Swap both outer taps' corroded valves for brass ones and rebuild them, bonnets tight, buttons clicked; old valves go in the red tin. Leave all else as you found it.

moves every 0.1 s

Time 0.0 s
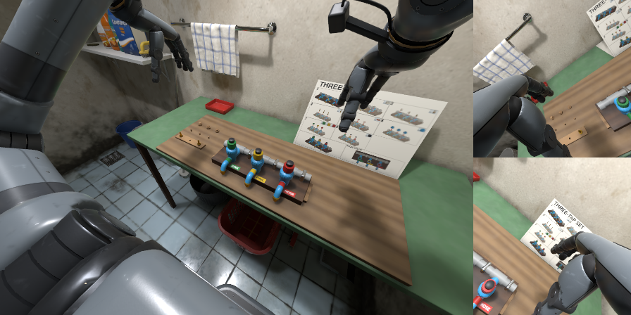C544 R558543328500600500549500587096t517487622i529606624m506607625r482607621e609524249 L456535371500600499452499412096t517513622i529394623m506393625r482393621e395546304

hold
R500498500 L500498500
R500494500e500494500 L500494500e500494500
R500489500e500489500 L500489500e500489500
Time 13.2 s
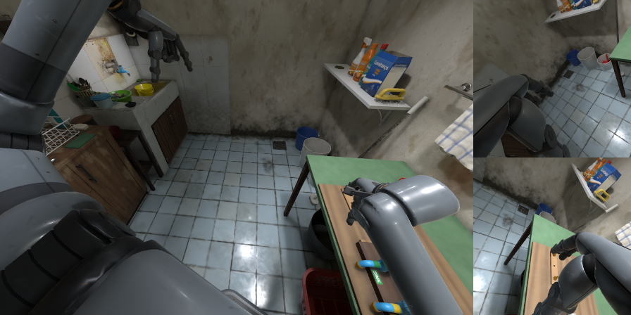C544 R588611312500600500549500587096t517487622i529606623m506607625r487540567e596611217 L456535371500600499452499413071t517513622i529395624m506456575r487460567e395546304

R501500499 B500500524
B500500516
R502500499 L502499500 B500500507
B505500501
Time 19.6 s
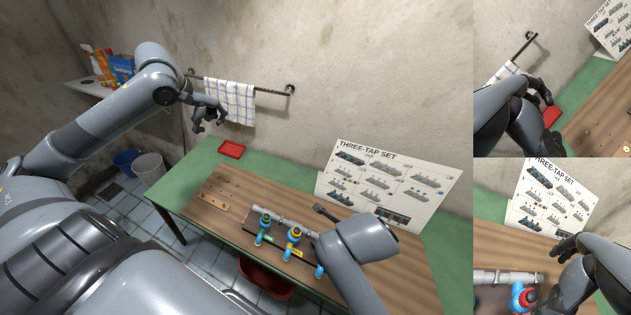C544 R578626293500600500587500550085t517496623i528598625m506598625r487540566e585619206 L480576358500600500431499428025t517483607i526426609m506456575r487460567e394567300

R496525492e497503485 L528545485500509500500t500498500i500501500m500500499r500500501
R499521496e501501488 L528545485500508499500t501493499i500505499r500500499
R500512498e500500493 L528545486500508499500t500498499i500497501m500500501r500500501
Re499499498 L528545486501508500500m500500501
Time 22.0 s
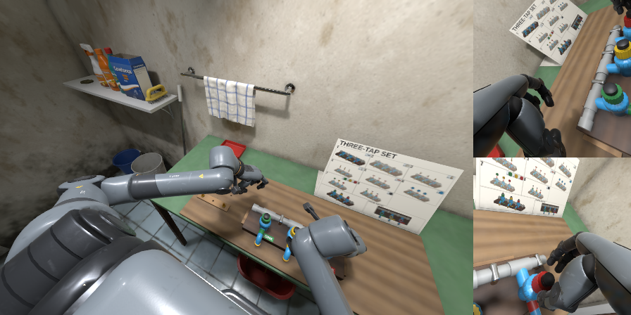C544 R576639290500600500599500516040t517518624i526576625m506573625r487540567e568625205 L515632339500600500409500458022t517480608i526427609m506456575r487460566e406587305

R500530499t500502500i500495500m500496500e478504487
R500529500500500500500t500502500i500497500
R500523500
R501514500t501507499i500497499m500497499r500500498
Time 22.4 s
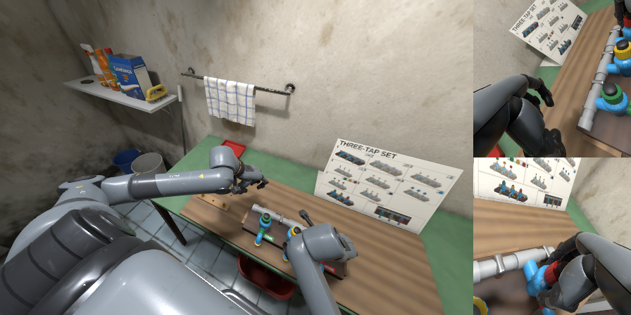C544 R576650290500600500599500515038t516518624i526573625m506572625r487540567e562626201 L515632339500600500409500458022t517480608i526427609m506456575r487460566e406587306

R501506500500499500500t501510498i500496499r500500497
Rt501511498i500495499m500496499
R500501500500500500500t502512498r500500497
Rt502512498i499494499m500496499r500500497
Rt502513498m500495499
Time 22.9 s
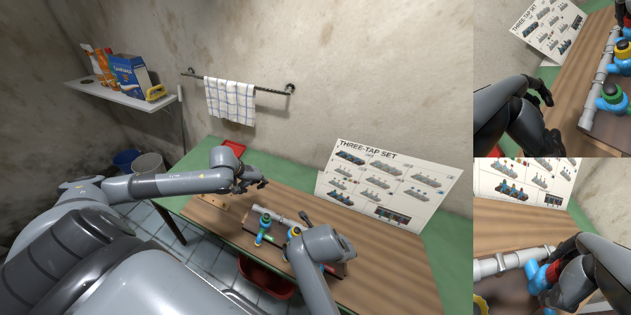C544 R576651290500600500599500516036t516519623i526573624m506571624r487540562e562626200 L515632339500600500409500458022t517480608i526427609m506456575r487460566e406587306

Rt502514498i499493499r500501498
Rt502515498i499492499r500501498
Rt502516497m500494498
Rt502517497i499491499r500501498
Rt502518496i499491498m500493498
Rt503519496i499490498r500501498
R501501500500499500500
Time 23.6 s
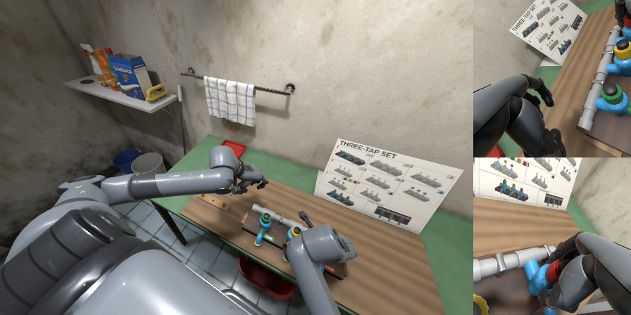C544 R576651290500600500599500516036t516519623i526572625m506570624r487542558e562626200 L515632339500600500409500458022t517480608i526427609m506456575r487460566e406587306

R501501500500493500500
R500501500500484500500i499491498r500500499
R500501500500472500500t502518496
R501501501500462500500e536484470
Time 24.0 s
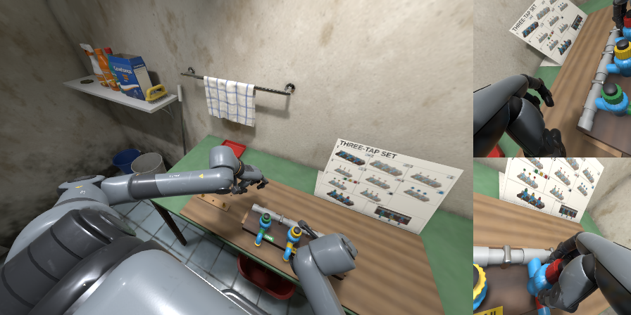C544 R576651290500600500590500544036t517520623i526573625m506570624r486542557e567625194 L515632339500600500409500458022t517480608i526427609m506456575r487460566e406587306

R501501501500454499500
R500501500500450499500
R500500500500448500500t502520496i499490498m500493498
R500500500500448500500e555456482
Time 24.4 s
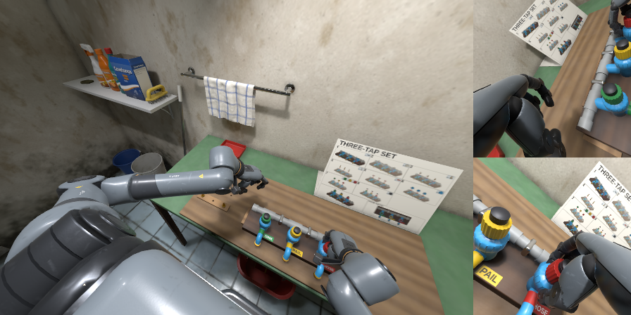C544 R576651290500600500536500593035t517520623i526573625m506570624r486542557e586613182 L515632339500600500409500458022t517480608i526427609m506456575r487460566e406587306

R500500500500448500500i499489498m500492497
R499500500500448500500
R499499500500449500500
R500499500500450501500t502519496
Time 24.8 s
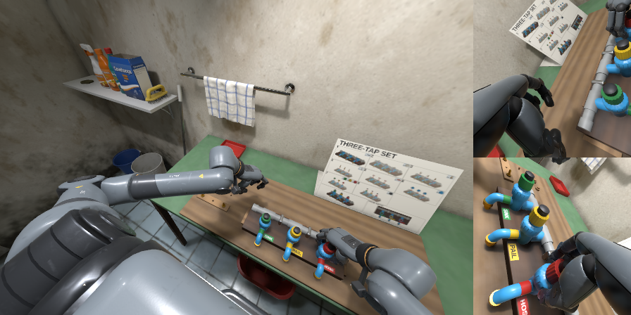C544 R576651290501600499462501592035t517520623i526573625m506571624r486542557e609590183 L514632339500600500409500458022t517480608i526427609m506456575r487460566e405587306

R501499500500452501500e531457532
R501499500500452500500
R500499499500450500500
R500499499500449500500
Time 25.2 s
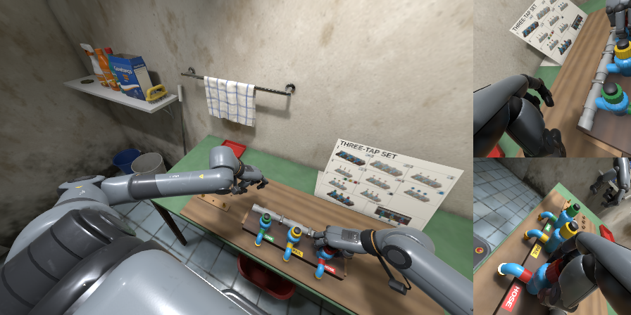C544 R576651290501600500410500544035t517521623i526574625m506571624r486542557e620579198 L515632339500600500409500458022t517480608i526427609m506456575r487460566e406587305

R500499499500448500500 L502500500
R500499499499447500500
R500499499499447499500
R500500499500448499500
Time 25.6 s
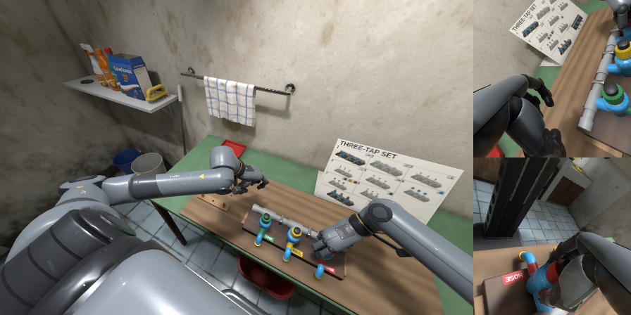C544 R576651290500600500405500468035t517521623i526574625m506571624r486542557e619582216 L515632339500600500409500458022t517480608i526427609m506456575r487460566e406588305

R500500499500448499500 L500500499
R500500499500449499500 L500500499
R500500499499457499500
R500500499499467499500e495493524
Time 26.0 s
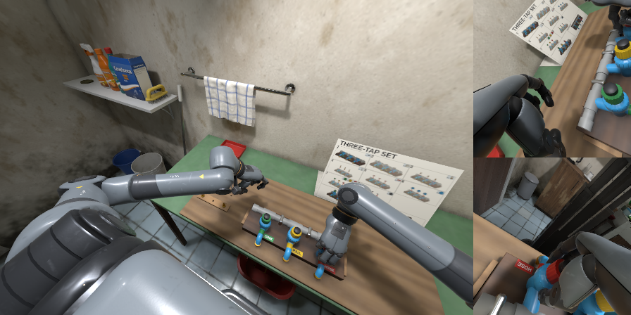C544 R576651290499600500447499415035t517520623i526573625m506571624r486542557e615584232 L515632339500600500409500458022t517480608i526427609m506456575r487460566e406588305

R501500499500480499500
hold
Rt502518497m500492498
hold
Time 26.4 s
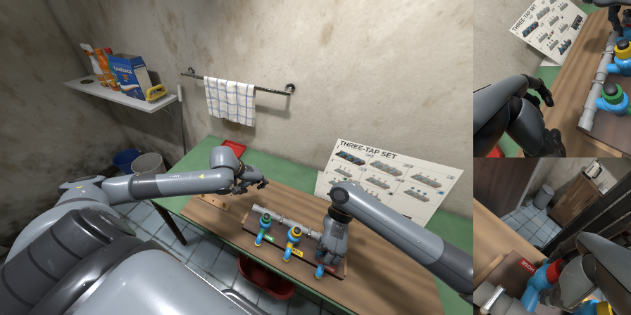C544 R576651290500600500458500409036t516520624i526573625m506571624r486542557e614582236 L515632339500600500409500458022t517480608i526427609m506456575r487460566e406588305

R501500500t502515497i499491498m500493498 L500500500
R500500500t501506499i500496499m500497499
R499500501500503500500t501500500i500501500m500501500
R499500501500507500500t500499500i500501500
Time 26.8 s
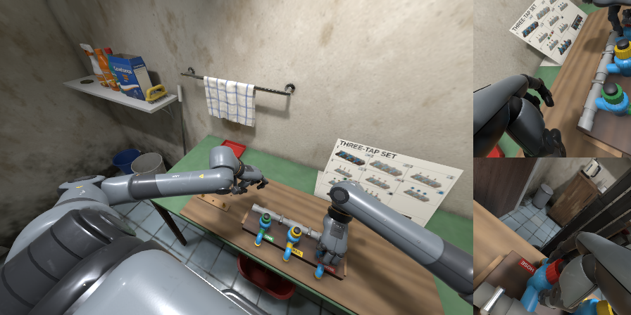C544 R576651290500600499456499410038t517519624i526574625m506572625r486542557e614582236 L515632339500600500409500458022t517480608i526427609m506456575r487460566e406588305

R499500501501512500500t500499500i500502500m500502500
R500500501501523500500t500498500i500502500m500502500
R500500501500535501500t500496500i500504500m500505500
R501500500500546501500i500505500m500505500r500499505e511497468
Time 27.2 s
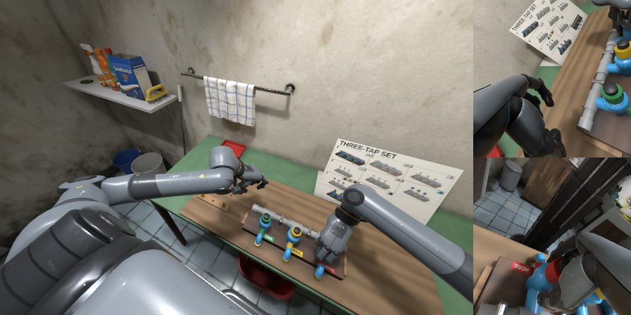C544 R576651291500600500424500435045t516516624i526578625m506576625r486542557e616582230 L515632339500600500409500458022t517480608i526427609m506456575r487460566e406587305

R501500500500552501500i500503500r500498506
R502499500501555501500i500501500r500498507
R501499500501556501500i500499500m500501500r500499505
R501499500501556501500r500500504
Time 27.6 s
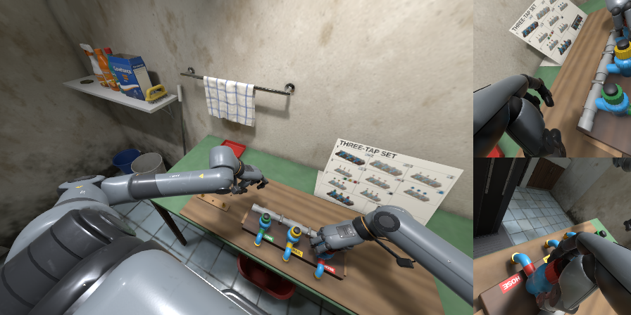C544 R576651291501600499401501512049t516514624i527580625m506579625r487540565e620580212 L515632339500600500409500458022t517480608i526427609m506456575r487460566e406587306

R501500500501555501500
R501500499501553501500e497494457
R500500499501550501500e490507459
R499499499501548501500
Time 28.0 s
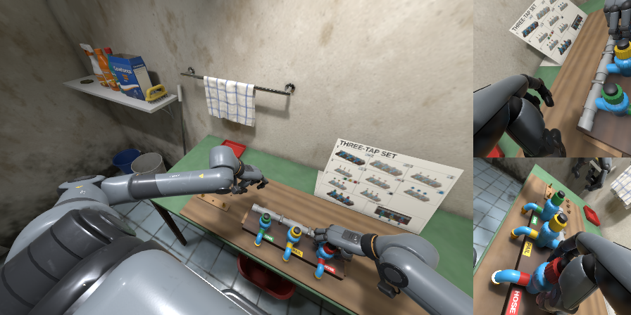C544 R577651291500600499438501578049t516514624i526579625m506579625r487540567e618579193 L515632340500600500409500458022t517480608i526427609m506456575r487460566e406588306

R498500499501548501500e475533466
R498500499501549500500
R499500499501552500500
R500500499501555499500
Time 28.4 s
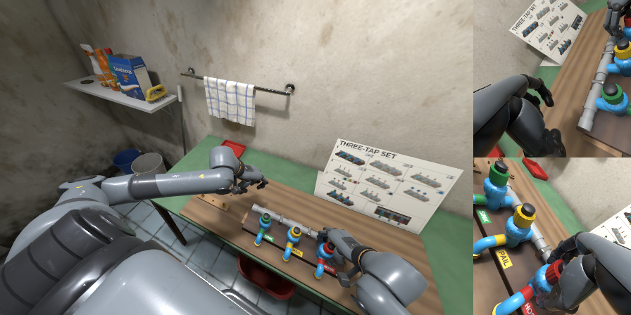C544 R576651291499600499508501600049t516514624i526579625m506579625r487540567e604597182 L515632340500600500409500458022t517480608i526427609m506456575r487460566e406588306

R501501499501556499500
R500500499500557499500
R499500499500556499500e446543529
R499500500500555499500
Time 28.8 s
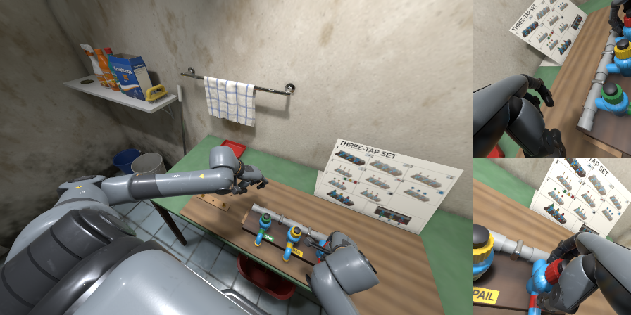C544 R577651290499600500579500561049t516514624i526579625m506579625r487540567e581618187 L515632339500600500409500458022t517480608i526427609m506456575r487460566e406587306

R498500500499552500500
R498500500499543500500e462516537
R498500500499524499500
hold
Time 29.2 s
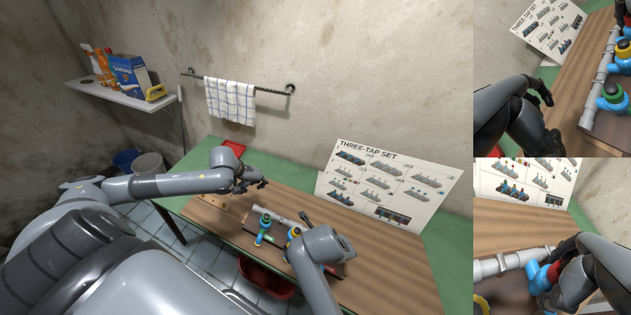C544 R576651290500600500599500515049t516514624i526579625m506579625r487540567e565626200 L515632339500600500409500458022t517480608i526427609m506456575r487460566e406587305

hold
hold
R500500500500499500500t501504500i500496500m500496500
R500500500500498500500t501505500i500495500m500495500
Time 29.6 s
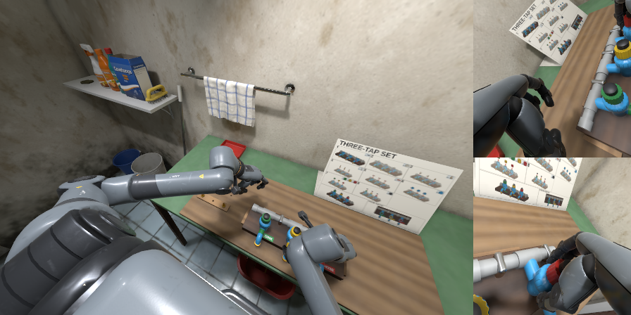C544 R576651290500600500599500516045t517516624i526577625m506577625r487540567e565626200 L515632339500600500409500458022t517480608i526427609m506456575r487460566e406588305

R500500500500496500500t500505500i500495500m500495500
R500500500500493500500t500501500i500499500m500499500
R501499499500487500500t500505499i500498499m500498499r500500499
R501499499500480500500t501513498i500495499m500495498r500500497
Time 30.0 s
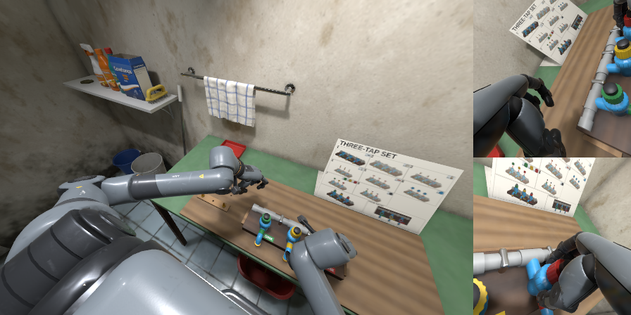C544 R576651290500600500595500531039t517518624i526574624m506573624r487541566e568625197 L515632339500600500409500458022t517480608i526427609m506456575r487460566e406588305

R501500500500469500500t501520496i499492499m500492498
R501500501500458500500r500500497e540479469
R502499500501450500500t501520495i499490498m500492498r500500497
R502499501501446500500t502520496
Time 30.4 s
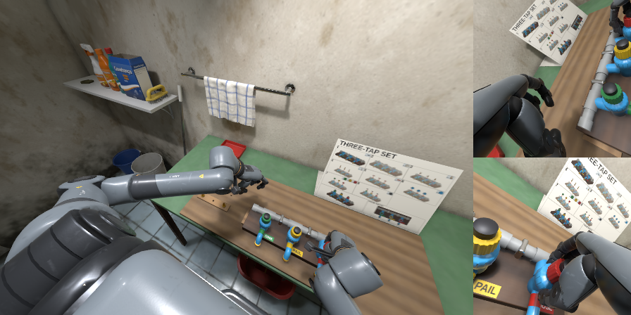C544 R576651290500600500557500582036t517520623i526573624m506572624r487541562e583616186 L515632340500600500409500458022t517480608i526427609m506456575r487460566e406588306

R502499501500445500500r500500497e556453480
R501499502500445500500
R500499502501445500500t501519496m500493498r500500497
R500498502501446500500t501517497i499492499m500494499
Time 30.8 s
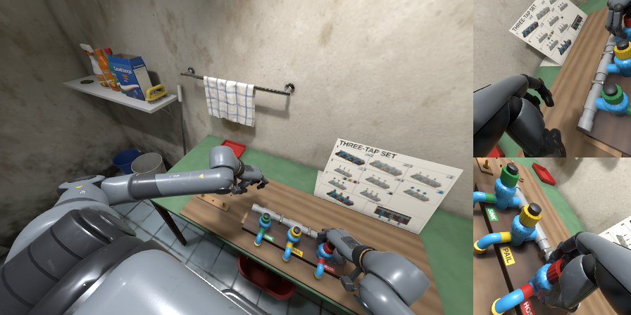C544 R576651291501600499479501598036t517520624i526573624m506572624r487541559e606595182 L515632340500600500409500458022t517480608i526427609m506456575r487460566e406587306

R501498502500449500500t501516497r500501498
R502498502500451500500t502515497i499493499
R502499503500452500500t501514498m500495499r500501499e517478536
R501498503500451500500t500512498i500494499m500496499r500501499
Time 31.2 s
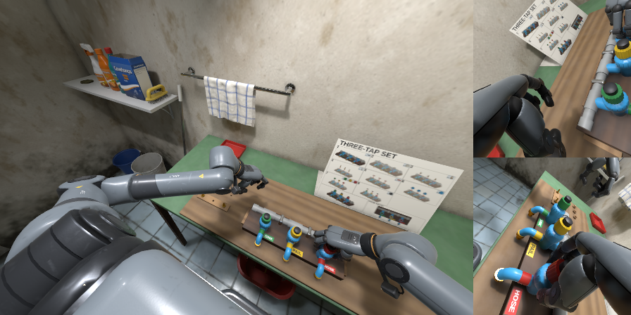C544 R576651290501600500424501565036t518519624i526573625m506571624r487542557e620577195 L515632339500600500409500458022t517480608i526427609m506456575r487460566e406587306

R500498502500448501500t499511498m500497499r500501499
R499499502500446501500t499510498
R498498502499444500500i500494499
R498498502499444499500
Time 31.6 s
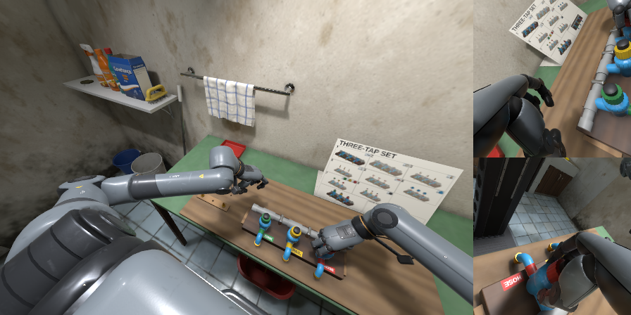C544 R576651290500600500402500481037t518519624i526574625m506572624r486543557e619581213 L514632339500600500409500458022t517480608i526427609m506456575r487460566e405587306

R498499501500444499500t499512498i500493499m500495499
R498499501500443499500t499514498
R498499501500448499500e490498540
R498499501500460499500
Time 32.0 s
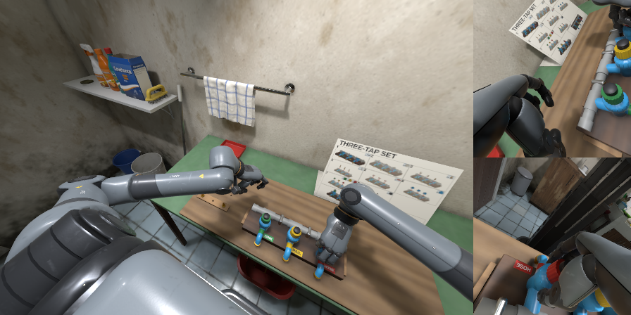C544 R576650290499600500443500418037t517520624i526574625m506572625r486543556e616582231 L515632339500600500409500458022t517480608i526427609m506456575r487460566e406587306

R498499501500474499500t499511498i500494499
R498499500500487499500t499509498i500495499m500496499
Rt499507498i500496499m500497499
R498499501500499500500t499507499m500498499
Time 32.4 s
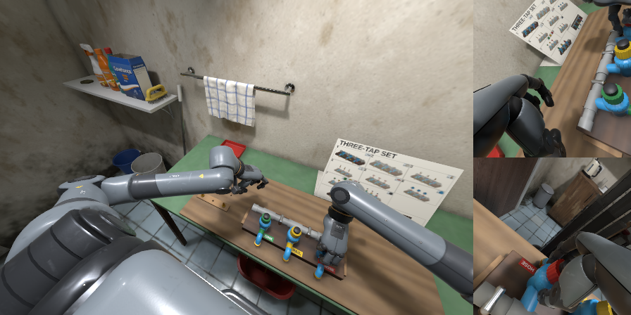C544 R576650290500600500457500410037t517519624i526574624m506572624r486543556e614581236 L515632339500600500409500458022t517480608i526427609m506456575r487460566e406587306

Rt499509498i500495499m500497499
Rt499514497i500493499m500495498
Rt500508499i500496500m500497499
R499499500500501500500t500501500i500499500m500499500
R499499500500504500500t500498500i500501500m500501500
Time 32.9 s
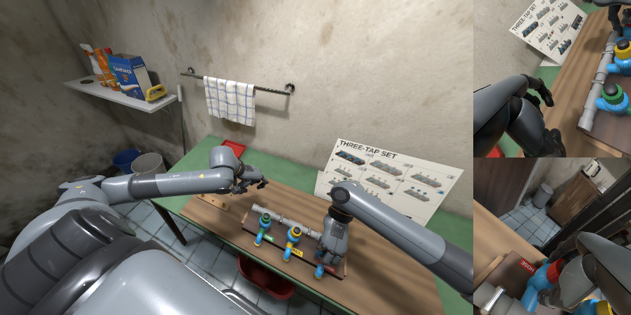C544 R576650290500600500456499410038t517518624i526574625m506573624r486543556e614581236 L515632339500600500409500458022t517480608i526427609m506456575r487460566e406587306

R499499501500509500500t500498500i500502500m500502500
R499499501500518500500t500498500i500503500m500503500
R500500501500530500500t500497500i500503500m500503500
R501500500500541500500t500496500i500503500m500504500
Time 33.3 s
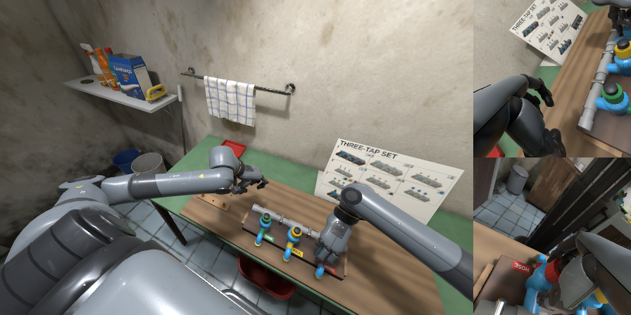C544 R576650291500600500428500430045t517516624i526578625m506576624r486543556e616582231 L515632339500600500409500458022t517480608i526427609m506456575r487460566e406587305

R502500499501550501500t500498500i500501500m500504500r500499505 L501499499
R502500499501554501500e511494454
R502499499500556501500r500499505
R502499500500556501500r500499505
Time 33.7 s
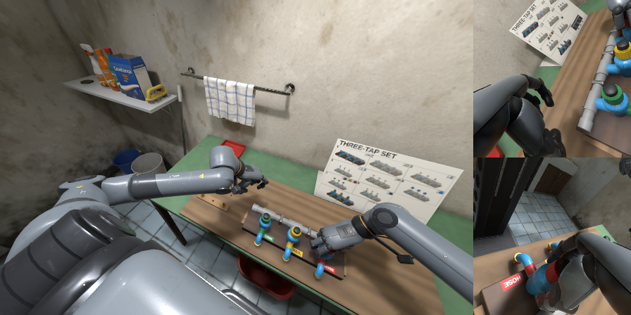C544 R576650291501600499400501504048t517514624i526578625m506579624r487541562e620580213 L515632339500600500409500458022t517480608i526427609m506456575r487460566e406587306

R502500500501556501500r500499505
R501500500501554501500i500501500 L499500500
R500500499501550501500e492503459
R499500499501548501500r500500501
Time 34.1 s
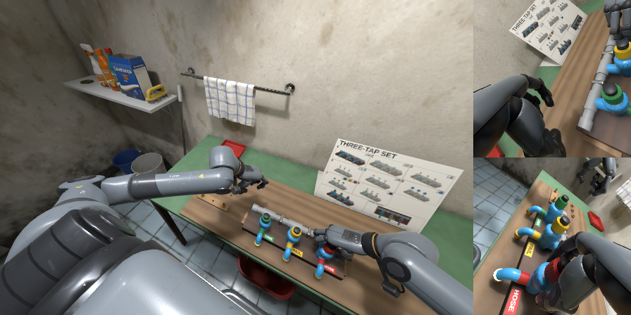C544 R577651291500600499432501573049t517514624i526579625m506579624r487540566e619578195 L515632339500600500409500458022t517480608i526427609m506456575r487460566e406587306

R498500499501548501500e478529464
R498500499501548500500
R499501499501551499500
R500500499501554499500
